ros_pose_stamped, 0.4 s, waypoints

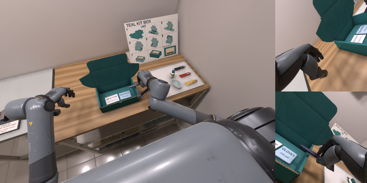R 494 -196 962, 34 0 -94, 94 -1 34, 8, tips 17 33 124, 24 57 125, 6 57 125, -13 42 58. L 522 212 963, 14 -5 -99, -89 43 -15, 40, tips 17 -19 123, 26 -75 125, 6 -75 124, -15 -75 121. Base. Camera 115 -26 1497, 51 -20 -84, -36 -93 0
right_pose: {position: {x: 0.4941, y: -0.1957, z: 0.9618}, orientation: {x: 0.699, y: 0.694, z: 0.124, w: 0.122}}
right_gripper: {position: 0.0081}
right_thumb: {thumb_x: 0.0167, thumb_y: 0.0326, thumb_z: 0.1238}
right_index: {index_x: 0.0244, index_y: 0.0573, index_z: 0.1254}
right_middle: {middle_x: 0.0056, middle_y: 0.0570, middle_z: 0.1246}
right_ring: {ring_x: -0.0134, ring_y: 0.0417, ring_z: 0.0580}
left_pose: {position: {x: 0.5218, y: 0.2116, z: 0.9625}, orientation: {x: -0.530, y: 0.845, z: -0.059, w: 0.044}}
left_gripper: {position: 0.0398}
left_thumb: {thumb_x: 0.0169, thumb_y: -0.0187, thumb_z: 0.1234}
left_index: {index_x: 0.0261, index_y: -0.0749, index_z: 0.1246}
left_middle: {middle_x: 0.0056, middle_y: -0.0750, middle_z: 0.1244}
left_ring: {ring_x: -0.0151, ring_y: -0.0751, ring_z: 0.1211}
base: {forward: 0.0000, left: 0.0000, turn_left: 0.000}

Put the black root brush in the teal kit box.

right_pose: {position: {x: 0.5268, y: -0.0539, z: 0.9522}, orientation: {x: 0.696, y: 0.697, z: 0.125, w: 0.122}}
right_gripper: {position: 0.0000}
right_thumb: {thumb_x: 0.0175, thumb_y: 0.0401, thumb_z: 0.1217}
right_index: {index_x: 0.0244, index_y: 0.0531, index_z: 0.1235}
right_middle: {middle_x: 0.0056, middle_y: 0.0544, middle_z: 0.1232}
right_ring: {ring_x: -0.0132, ring_y: 0.0409, ring_z: 0.0585}
left_pose: {position: {x: 0.5223, y: 0.2116, z: 0.9621}, orientation: {x: -0.530, y: 0.845, z: -0.059, w: 0.044}}
left_gripper: {position: 0.0399}
left_thumb: {thumb_x: 0.0173, thumb_y: -0.0192, thumb_z: 0.1234}
left_index: {index_x: 0.0260, index_y: -0.0750, index_z: 0.1245}
left_middle: {middle_x: 0.0056, middle_y: -0.0751, middle_z: 0.1244}
left_ring: {ring_x: -0.0150, ring_y: -0.0752, ring_z: 0.1211}
